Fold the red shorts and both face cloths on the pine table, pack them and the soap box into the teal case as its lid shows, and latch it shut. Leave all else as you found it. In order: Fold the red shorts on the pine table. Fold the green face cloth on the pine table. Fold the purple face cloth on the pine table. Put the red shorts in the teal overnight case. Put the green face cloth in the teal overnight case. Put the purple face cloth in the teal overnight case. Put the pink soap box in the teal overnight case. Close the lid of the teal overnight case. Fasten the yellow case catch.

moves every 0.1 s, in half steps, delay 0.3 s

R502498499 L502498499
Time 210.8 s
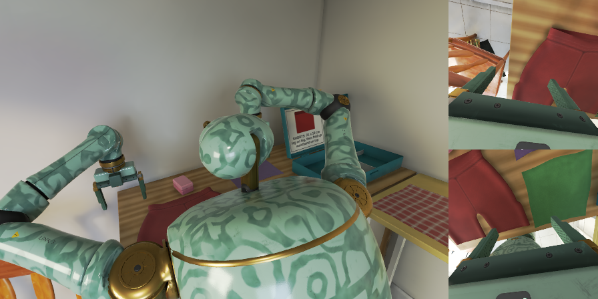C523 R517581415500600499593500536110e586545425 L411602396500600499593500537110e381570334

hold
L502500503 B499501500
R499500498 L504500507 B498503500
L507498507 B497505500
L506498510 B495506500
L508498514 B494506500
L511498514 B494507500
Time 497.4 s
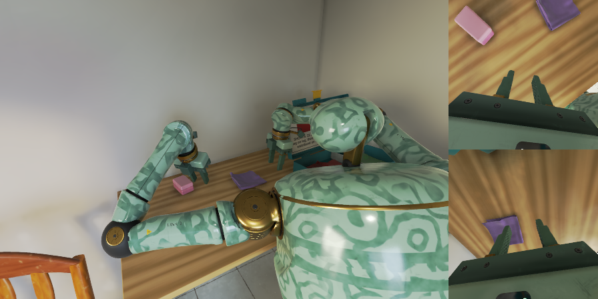C523 R545607452487599506536510407052e622559431 L471598415515593534592500460038e433591348

R441526515503502505500
R447524514503502505500
R469514510
R490504504
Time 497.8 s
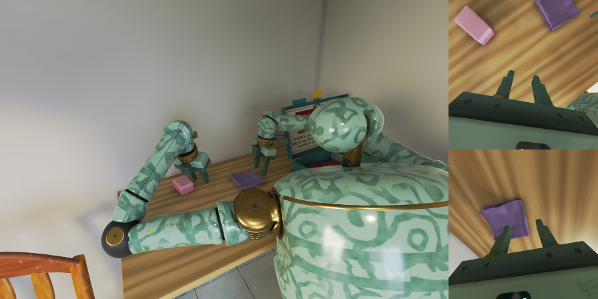C523 R528614455484598507534512407055e607565429 L471598415515593534592500460038e433591348

hold
hold
hold
hold
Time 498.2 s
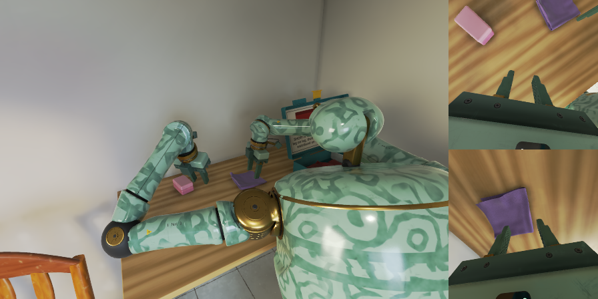C523 R522617456483598508533514407055e600568427 L471598415515593534592500460038e433591347

hold
hold
R501498502
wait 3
R500508500499500498500
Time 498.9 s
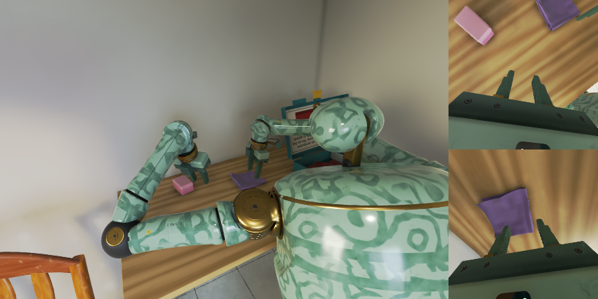C523 R522617456482598509533514407055e600568428 L471598415515593534592500460038e433591347

R501518502
R499526503498500497500
R499528503497502495500
R499530503497502495500
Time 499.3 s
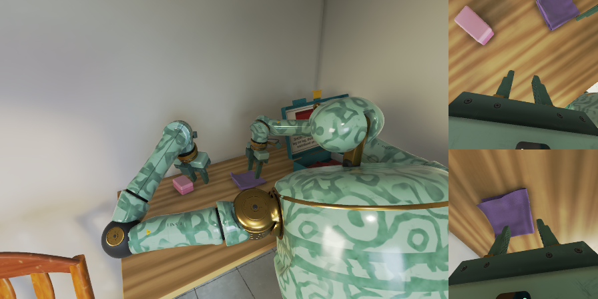C523 R522618457483598508533513407055e600568427 L471598415515593534592500460038e433591347

R499530503498500497500
R501530502498500497500
R500528500
R500526500
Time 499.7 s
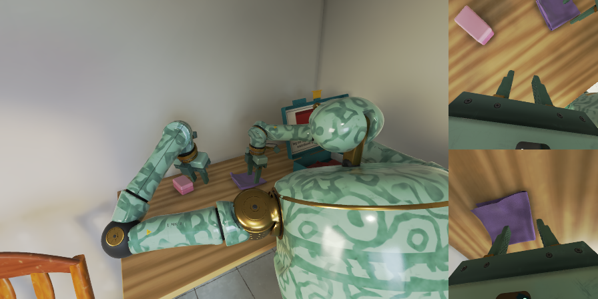C523 R522625458486599506532510406055e597572427 L471598415515593534592500460038e433591347

R500522500
hold
hold
hold
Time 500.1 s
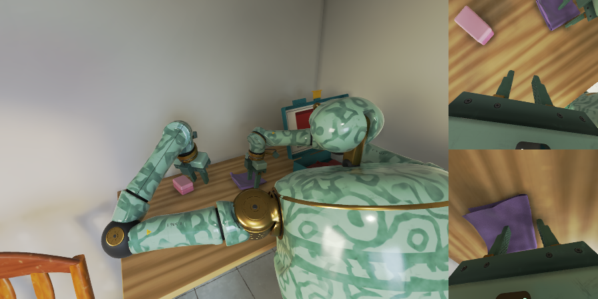C523 R522631458487599505533509406055e596575427 L471598415515593534592500460038e433591347

R500506500502500499491
R499506503502500499483
L500500500
R497504507500500500490
hold
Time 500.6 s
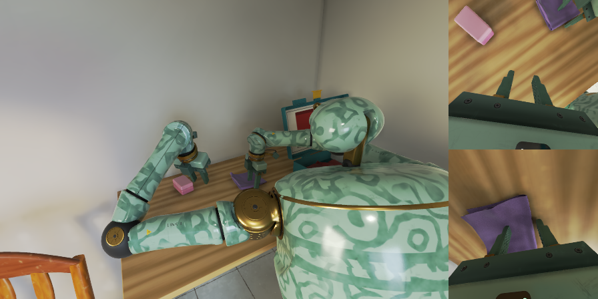C523 R522632458488599505532509406046e595576427 L471598415515593534592500460038e433591347

R496504505501500502490
R497502507501500502490
R498502504501500502492
R499502503
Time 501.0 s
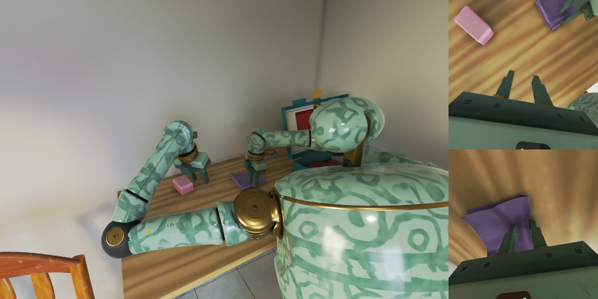C523 R522632458489599504533508406029e594576427 L471598415515593534592500460038e433591347

R499504503
R498504501500500500500
R500502500500500500494
R500504500500500500494
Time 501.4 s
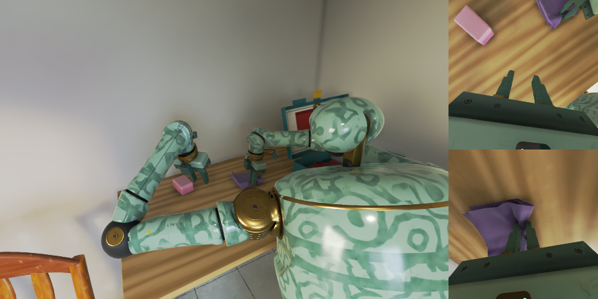C523 R522632460488599505532509406012e594576427 L471598415515593534592500460038e433591347

hold
hold
hold
hold
R500486500499500503500
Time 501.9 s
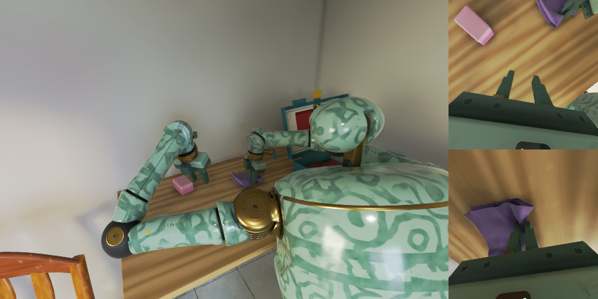C523 R521632460488599506532510406009e594577426 L471598415515593534592500460038e433591347

R499468503500500504500
R499454503503500505500
R501446502503500505500
R504444502503502505500e513478502
R507442503503500505500
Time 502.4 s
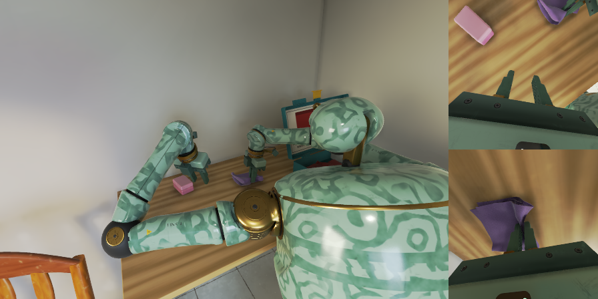C523 R521629460486599506532510406007e594575427 L471598415515593534592500460038e433591347

R510440501502500503500
R515436498504500502500
R521438496
R527440495503498501500
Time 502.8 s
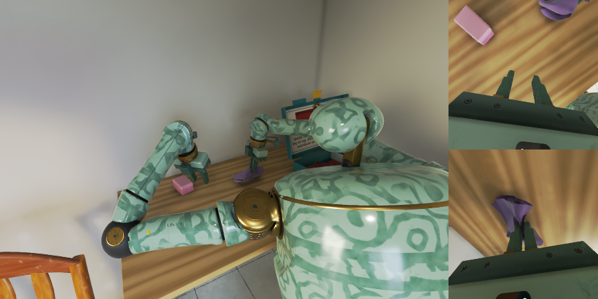C523 R522615461482598509532515406007e597569427 L471598415515593534592500460038e433591348

R534442494503496498500
R539446488504496495500
R544454484503498493500
R547460485500498493500
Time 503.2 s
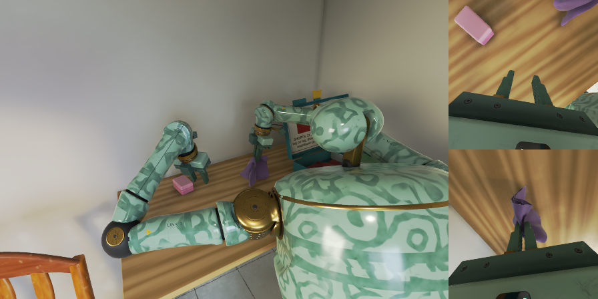C523 R527602460481598511532517407007e602561426 L471598415515593534592500460038e433591348

R549464484500496493500
R550468481501496494500
R549474480501498494500
R547480481501498494500
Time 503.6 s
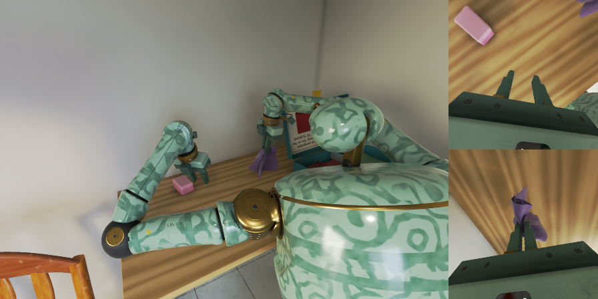C523 R537592458485598513535518408007e610553426 L471598415515593534592500460038e433591347

R543484483501498494500
R538488486
R523492491501500497500
hold
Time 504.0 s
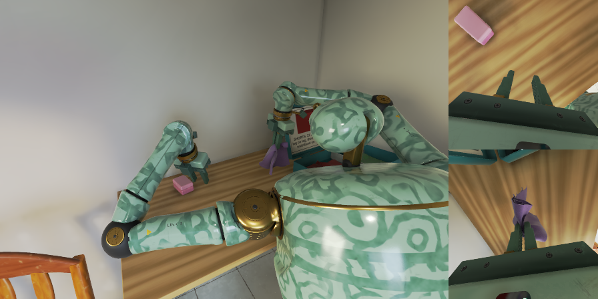C523 R547587454488598515538518409007e620548425 L471598415515593534592500460038e433591347

hold
hold
hold
hold
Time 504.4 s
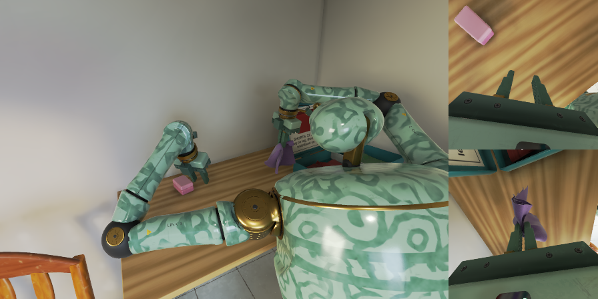C523 R551586452490598515538518409007e625546424 L471598415515593534592500460038e433591348

hold
hold
hold
hold
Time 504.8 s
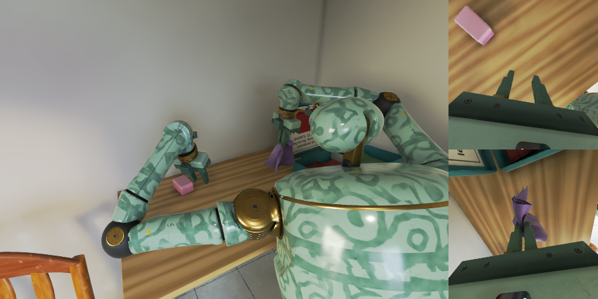C523 R551586452490598515538518409007e625546424 L471598415515593534592500460038e433591348

R523498503
R546496507500498500500
R558496511502498499500
R559496513
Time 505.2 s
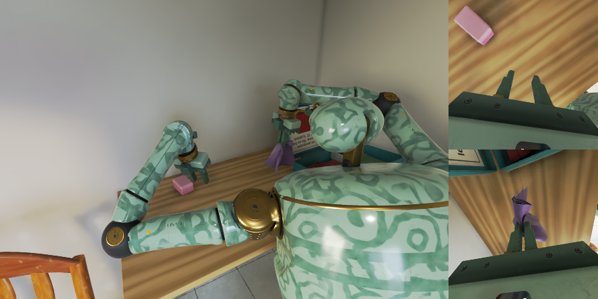C523 R551586452490598515538518409007e625546424 L471598415515593534592500460038e433591348

R562496513
R568496515502500499500
R573496516
R574496518502500499500
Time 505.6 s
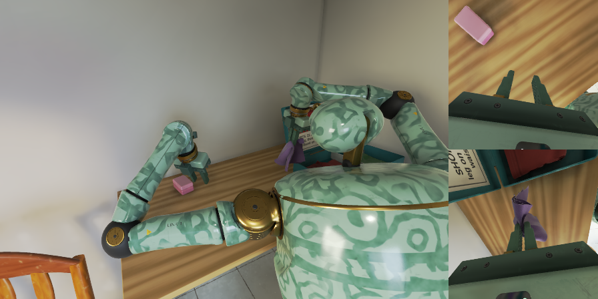C523 R562585455490598516539519410007e635546425 L471598415515593534592500460038e433591348

R576498521
R577498523501498497500
R578498525502498496500
R579498526503500498500
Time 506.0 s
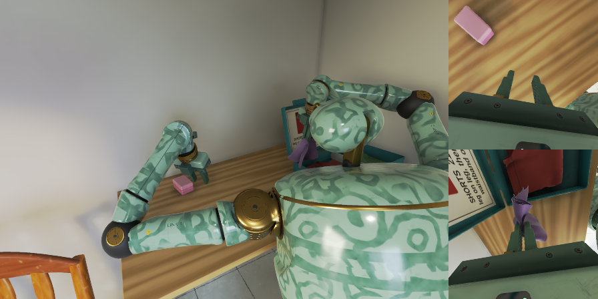C523 R580585459490598517539520410007e649546423 L471598415515593534592500460038e433591347

R581498528
R582498530502500499500
R581498532503500501500
R582500534503500501500
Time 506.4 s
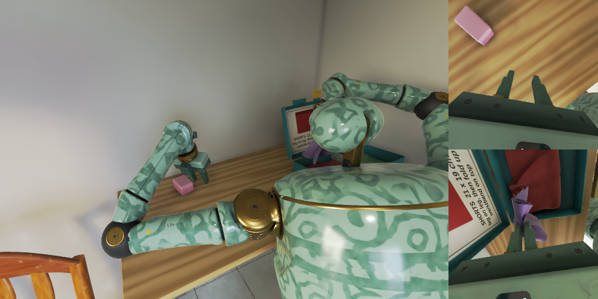C523 R597585465491598519540521411007e661548419 L471598415515593534592500460038e433591347

R582500534503500501500
R579500534503500501500
R578502535504500500500
R576504536
